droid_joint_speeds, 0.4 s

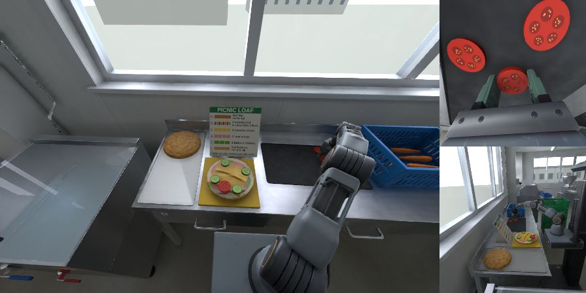R joints 38 61 50 0 70 20, 549 -380 34, 0 -1 -100, -84 -54 1, 52. Torso joints 519. Base. Camera 21 169 648, 70 3 -72, 4 -100 0

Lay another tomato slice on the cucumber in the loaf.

[-0.17, -0.77, 0.99, 0.00, -0.23, -0.02, 0.46, 0.000, 0.000, 0.000, 0.000]
